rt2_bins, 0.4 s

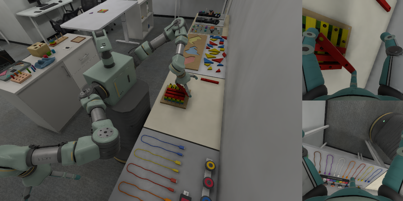R 165 -587 197, 0 0 -100, 0 100 0, 142, tips 0 -108 127, 96 55 129, -96 55 129. L 446 274 130, 25 41 -88, 47 74 48, 142, tips 0 80 146, 82 -41 141, -79 -39 143. Base. Camera 621 -488 838, -36 55 -75, 87 49 -5

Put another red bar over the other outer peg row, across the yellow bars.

0 128 128 128 128 128 128 0 128 128 128 128 128 128 128 128 128 100 153 126 128 128 189 0 128 128 128 128 128 128 128 128 128 128 128 128
